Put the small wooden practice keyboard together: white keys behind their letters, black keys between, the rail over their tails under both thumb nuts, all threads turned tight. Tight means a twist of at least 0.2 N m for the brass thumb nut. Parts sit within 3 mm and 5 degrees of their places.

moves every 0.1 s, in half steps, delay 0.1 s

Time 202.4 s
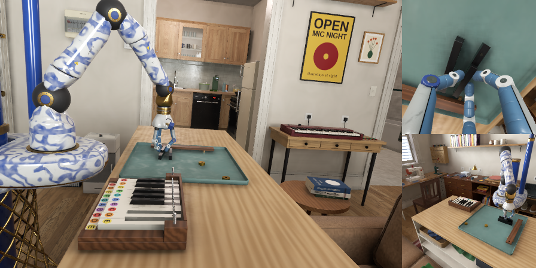C512 R465578520500600500400500504015t500483646i512508645m488508645e424459480

Rm502496499
R503502500
R503504500
hold
R500502500i499496498
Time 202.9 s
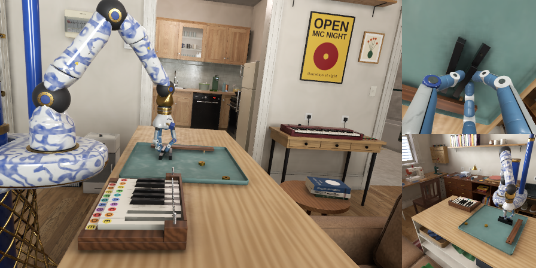C512 R466578520500600500400500504013t500483646i511507646m489508645e424459480

R500496500
R500490500m501495499
R500478500
R500468500
R498462499i496497498m504497497
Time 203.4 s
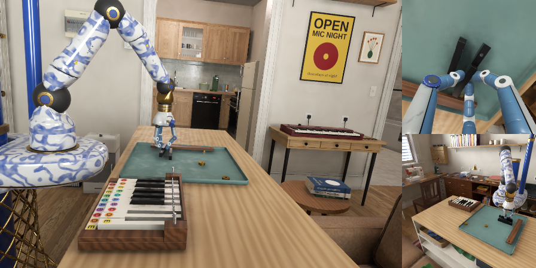C512 R466574520500600500400500504013t500483647i511507645m489507646e423458480

R498460499
R500474500
hold
hold
hold
